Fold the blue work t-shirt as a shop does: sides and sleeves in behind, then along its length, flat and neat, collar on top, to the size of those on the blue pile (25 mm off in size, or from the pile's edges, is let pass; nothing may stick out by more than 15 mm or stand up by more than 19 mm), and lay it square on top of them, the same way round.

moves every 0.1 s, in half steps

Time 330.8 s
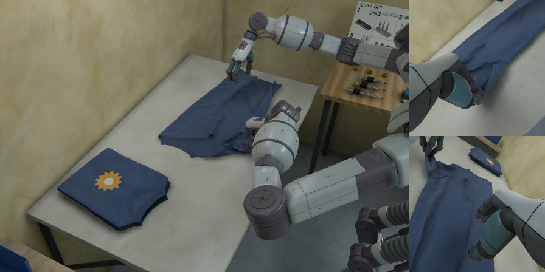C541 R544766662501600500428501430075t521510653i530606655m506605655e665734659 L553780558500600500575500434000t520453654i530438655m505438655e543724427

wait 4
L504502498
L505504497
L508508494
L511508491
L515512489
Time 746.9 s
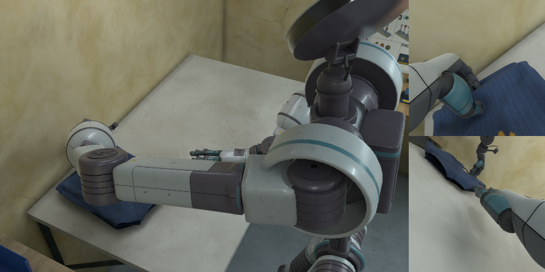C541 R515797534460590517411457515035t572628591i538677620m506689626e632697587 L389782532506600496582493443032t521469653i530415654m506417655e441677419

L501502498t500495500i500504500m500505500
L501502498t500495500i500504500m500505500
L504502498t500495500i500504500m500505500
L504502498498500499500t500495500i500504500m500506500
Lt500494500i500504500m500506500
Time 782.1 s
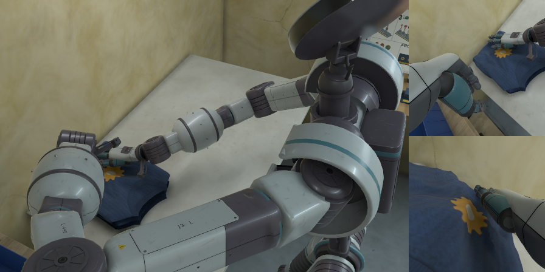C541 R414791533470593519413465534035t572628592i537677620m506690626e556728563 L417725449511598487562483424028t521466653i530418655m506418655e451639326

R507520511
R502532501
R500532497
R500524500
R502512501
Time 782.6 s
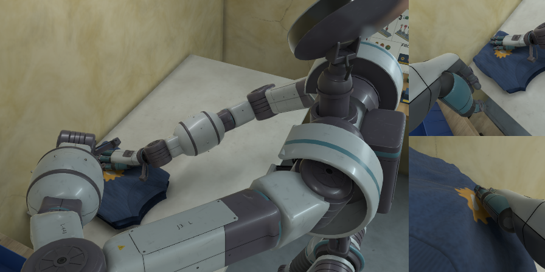C541 R415797534470594519413465534035t572628592i537677620m506690626e558730562 L417725449511598487562483424028t521466653i530418655m506418655e451639326

hold
hold
L500502500
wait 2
R500502500
R500504500
R500508500
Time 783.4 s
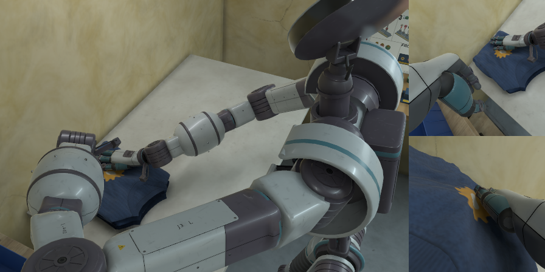C541 R415797534470594519413465534035t572628592i537677620m506690626e558731561 L417725449511598487562483424028t521466653i530418655m506418655e451639326

R500510500
R500510500
R498510499
R498510499
R501512498m500499501
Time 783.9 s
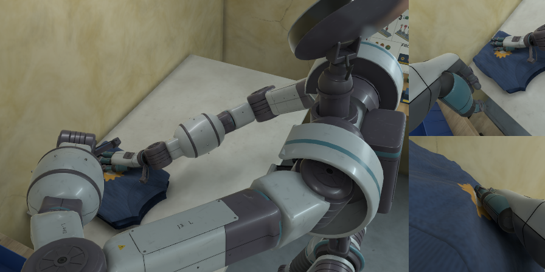C541 R415799534470593519413465534036t572628592i537677619m506690625e558732560 L417725449511598487562483424028t521466653i530418655m506418655e451639326

R501512498
R500514500i501500500m500498502e496498499
R500514500i501499501m500497503
R500516500
R500518500i501498502m500496504
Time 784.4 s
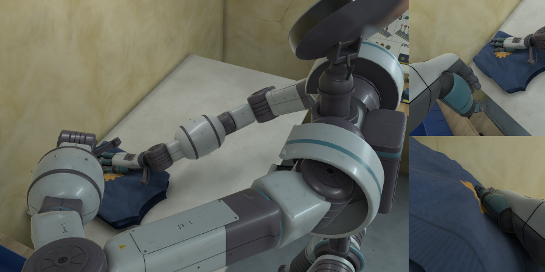C541 R415801534469593520413463534037t572628591i537679618m506691623e558732560 L417725449511598487562483424028t521466653i530418655m506418655e451639326

R502518501m500496505
R500500500500500497500t501500501i501497504m501495506
Ri501496504
Ri501496504m500495507
Rt497501501i501497503
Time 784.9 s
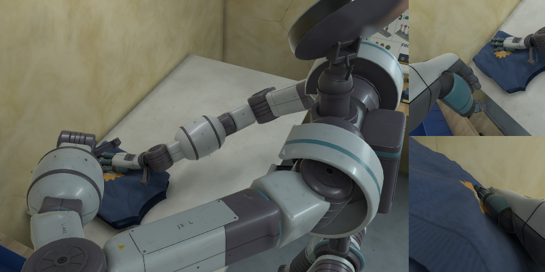C541 R415801534468593520414463534036t575627591i538677619m506690625e558733560 L417726449511598487562483424028t521466653i530418655m506418655e451639326

Rt494502501m500496505 L500500500
R502506501t499500501m500496504
Rm500497503
Rt502499500i500498502m500496503
Rt502499500
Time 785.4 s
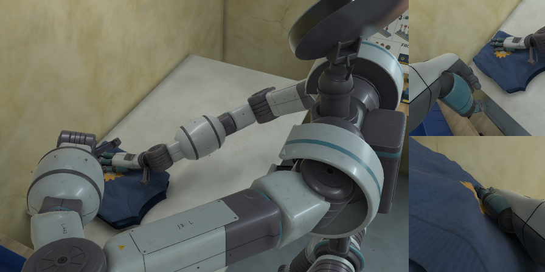C541 R415800534468593520414463534035t573628592i538677620m506689626e558733560 L417726449511598487562483424028t521466653i530418655m506418655e451639326

Rt501500499
Rt500500499
Ri499499502
R503498500500500494500m500497504
R503488500
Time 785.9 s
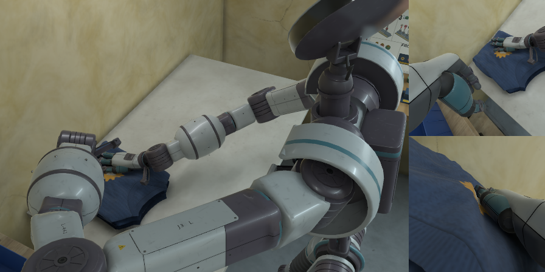C541 R415800534469593520413463534035t573628591i538677620m506689626e558732560 L417726449511598487562483424028t521466653i530418655m506418655e451639326

R502472501498500496500
R500458500497500497500
R500456503i500500499m501500500
R505468507i500501498m500503497e503480518
R519484527e518480525
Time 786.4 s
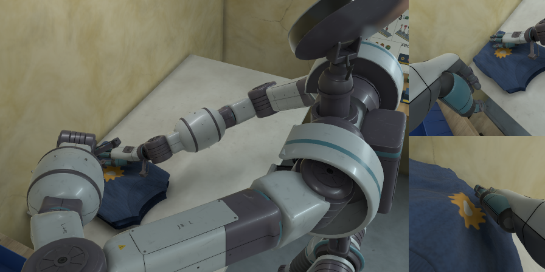C541 R416791535470593519413465534034t573628591i537676620m507688627e558729563 L417725449511598487562483424028t521466653i530418655m506418655e451639326

R533492551e536478535
R539498562m500501499
R538500558
R524510536
R510522516
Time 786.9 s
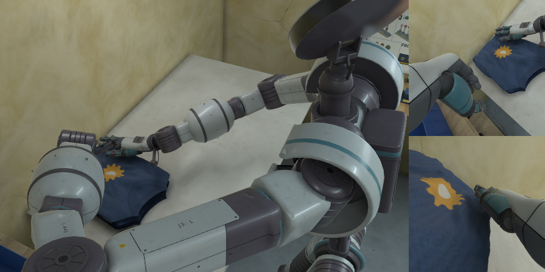C541 R424792547470594519413465534035t573628591i537677619m506690626e568725571 L417725449511598487562483424028t521466653i530418655m506418655e451639326

R502532501
R498530499
R500522500
hold
hold
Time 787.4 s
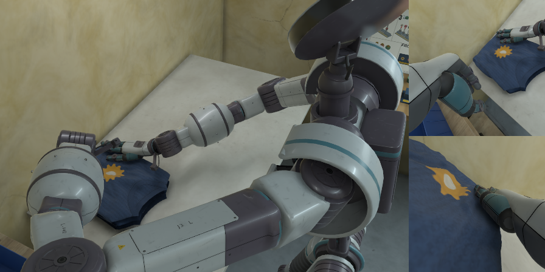C541 R424797547470594519413465534035t573628591i537677619m506690626e568727569 L417725449511598487562483424028t521466653i530418655m506418655e451639326

hold
hold
R500504500
R500506500
R500508500e497498500
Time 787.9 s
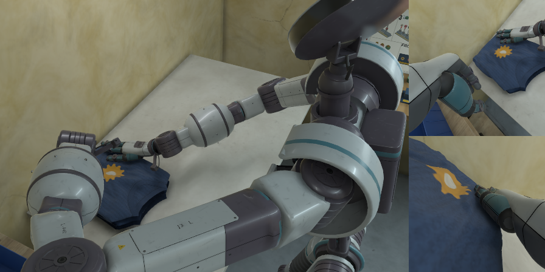C541 R424797547470594519413465534035t573628591i537677619m506690626e568728568 L417726449511598487562483424028t521466653i530418655m506418655e451639326

R500510500e497498500
R500510500
R501512498
R500512500
R500512500m500499501
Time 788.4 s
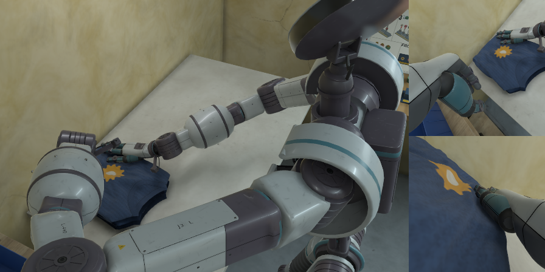C541 R423800547470593519413465534036t573628591i537678618m507691625e567728568 L417726449511598487562483424028t521466653i530418655m506418655e451639326

R500512500t499501501
R500512500m499498501
R500514500i501499503m499498502
R500516500m499497502
R502518501i501497504m500497503
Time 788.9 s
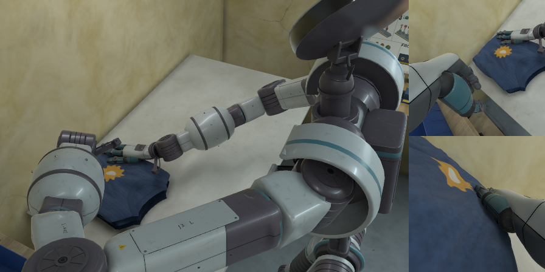C541 R423801546468593519413463534037t572628591i537680617m506691623e568729567 L417726449511598487562483424028t521466653i530418655m506418655e451639327

R499502502500500500500m500497504
R500500500500500497500m500497505
Ri501496505m500497505
Rm500497504
Rt500500501i501496504m500497503 L500500500
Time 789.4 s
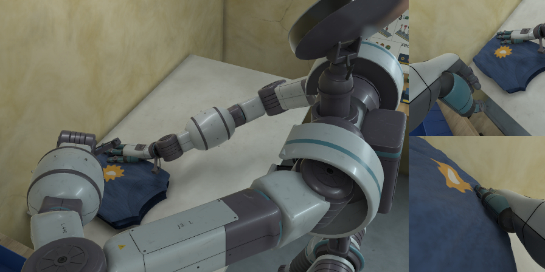C541 R423800546467593519414463534035t572628592i538678619m506690626e568729567 L417726449511598487562483424028t521466653i530418655m506418655e451639327

hold
hold
R503494500498500493500
R503482500t500500501i500497504m500498502
R502464501498500496500
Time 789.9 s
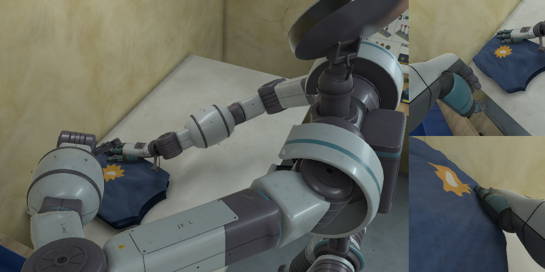C541 R424798546470593519413465534034t573627592i538676621m506688628e568728568 L417726449511598487562483424028t521466653i530418655m506418655e451639327

R500456500i500498502
R505460494t501500499i500500499m500501499
R517478486500500500500t501500499i500502497m500502498e508490509
R540496468t499501499i500503497e526502506
R559500458500500503500e540510505
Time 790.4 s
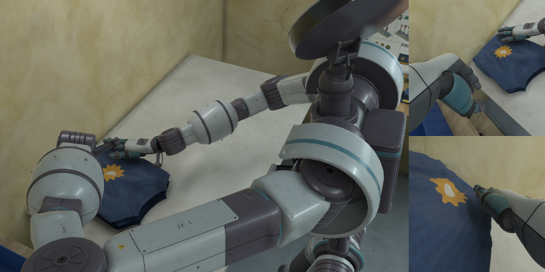C541 R429791542469593518413465534035t574628592i538677620m506689626e571726571 L416726449511598487562483424028t521466653i530418655m506418655e451639326

R563502453502500504500e546516502
R555504460e537514500
R531512476502500501500e521512494
R513528490e509512492
R500534500500500500500e501512490
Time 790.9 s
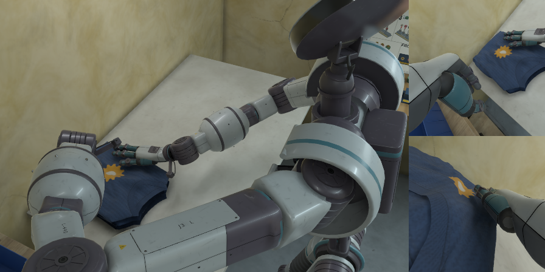C541 R438794536467592519414462534035t573628592i538677620m506689626e578729570 L417726449511599487562483424028t521466653i530418655m506418655e451639326

R500534500e499510492
R500518500
hold
hold
hold
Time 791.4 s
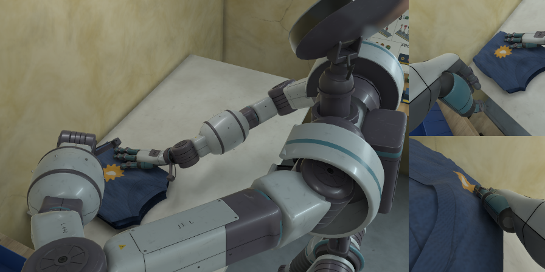C541 R438798536467592519414462534035t573628592i538677620m506689626e578731569 L417726449511598487562483424028t521466653i530418655m506418655e451639326

hold
R499502502
R499506502
R500510500
R501512498
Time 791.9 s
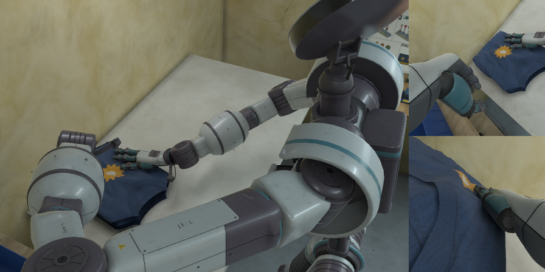C541 R438799536467592519414462534035t573628592i538677620m506689626e578731569 L417726449511598487562483424028t521466653i530418655m506418655e451639326

R498510499
R498510499
R500512500
R500514500
R500514500
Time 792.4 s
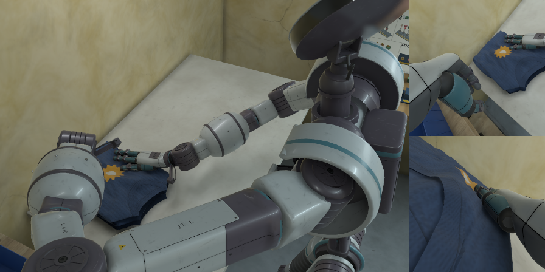C541 R437801536466592519414461534036t573628591i538678618m506691625e579732568 L417726449511598487562483424028t521466653i530418655m506418655e451639327

R500516500t500499500i500499501
R502518501i500498502
R502518501t501499501m501498502
R500500500500500497500i500497503m501497503
Ri500496504
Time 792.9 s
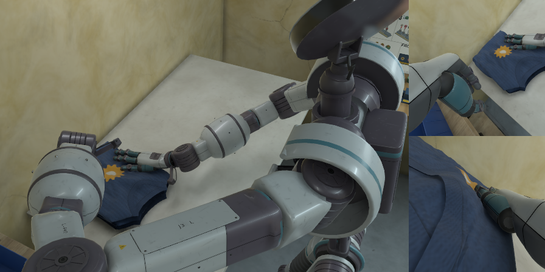C541 R437801536464591519415460534036t572628591i538678618m506690624e579733567 L417726449511598487562483424028t521466653i530418655m506418655e451639327

Rm501497504
Ri500497503
hold
Ri500498503
R502502501500500494500
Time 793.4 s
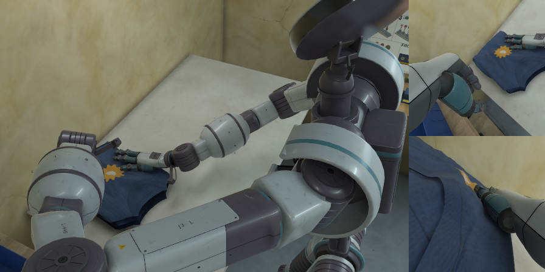C541 R437801536465592519415460534035t573628592i537677619m506690626e579733567 L417726449511598487562483424028t521466653i530418655m506418655e451639327

R502494501m500498502
R502480501
R502468501501500496500
R501460498503498497500
R503466497i500501499m500501499
